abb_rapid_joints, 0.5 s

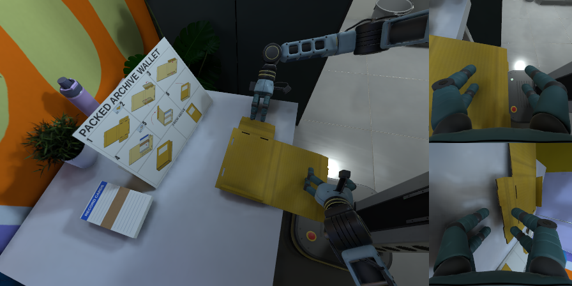R joints 30 41 -36 77 104 -73 -84, 497 -157 36, 1 82 -57, 0 57 82, 35, tips 19 -26 131, 19 25 131, -19 26 131, -19 -26 131. L joints -1 52 -48 132 62 -48 47, 250 21 17, -1 -75 -66, -100 1 1, 79, tips 18 48 131, 19 -48 131, -19 -48 131, -19 48 131. Torso joints 646. Base. Camera 451 286 644, 25 -43 -87, -95 -29 -13
T_ROB_R: MoveAbsJ [29.8,40.9,-35.9,77.0,103.7,-73.2,-84.2], vmax, fine, tool0;
T_ROB_R: g_MoveTo 35.3;
T_ROB_R: Set_thumb [18.6,-26.1,131.3];
T_ROB_R: Set_index [18.6,25.4,131.2];
T_ROB_R: Set_middle [-18.6,25.7,131.2];
T_ROB_R: Set_ring [-18.6,-25.9,131.2];
T_ROB_L: MoveAbsJ [-1.2,52.4,-47.5,131.8,62.3,-48.1,47.0], vmax, fine, tool0;
T_ROB_L: g_MoveTo 79.2;
T_ROB_L: Set_thumb [18.1,47.7,131.3];
T_ROB_L: Set_index [18.6,-47.7,131.1];
T_ROB_L: Set_middle [-18.6,-48.2,130.9];
T_ROB_L: Set_ring [-18.6,47.5,131.1];
Set_torso [645.7];
Set_base [0.0,0.0,0.0];

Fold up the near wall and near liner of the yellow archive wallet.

T_ROB_R: MoveAbsJ [29.6,39.4,-36.9,78.7,102.0,-71.3,-82.0], vmax, fine, tool0;
T_ROB_R: g_MoveTo 36.0;
T_ROB_R: Set_thumb [18.6,-26.4,131.6];
T_ROB_R: Set_index [18.6,26.5,131.5];
T_ROB_R: Set_middle [-18.6,25.7,131.4];
T_ROB_R: Set_ring [-18.6,-26.5,131.3];
T_ROB_L: MoveAbsJ [-1.2,52.5,-47.5,131.9,62.4,-48.1,46.9], vmax, fine, tool0;
T_ROB_L: g_MoveTo 79.1;
T_ROB_L: Set_thumb [18.2,47.9,131.3];
T_ROB_L: Set_index [18.6,-48.0,131.1];
T_ROB_L: Set_middle [-18.6,-48.4,130.8];
T_ROB_L: Set_ring [-18.6,48.1,130.7];
